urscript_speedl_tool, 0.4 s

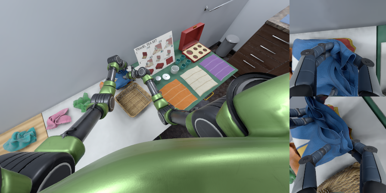R -148 752 543, -35 87 35, 94 32 12, 33, tips 0 -26 145, 12 24 146, -12 25 147. L -224 752 637, -29 92 27, 88 14 46, 22, tips 0 20 145, 12 -19 146, -12 -20 146. Base. Camera 1602, 0 90 44, 100 0 0

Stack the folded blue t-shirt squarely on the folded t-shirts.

speedl(in_tool([0.014, 0.017, 0.000, -0.06, 0.04, -0.01]), a=5) # right
rq_move(187) # right
set_thumb([0.000, 0.000, 0.000]) # right
set_index([0.000, 0.000, 0.000]) # right
set_middle([0.000, 0.000, 0.000]) # right
speedl(in_tool([0.008, 0.023, 0.000, -0.08, 0.02, -0.01]), a=5) # left
rq_move(179) # left
set_thumb([0.000, 0.018, 0.000]) # left
set_index([0.000, -0.018, 0.000]) # left
set_middle([0.000, -0.016, 0.000]) # left
set_base([0.000, 0.000, 0.000])
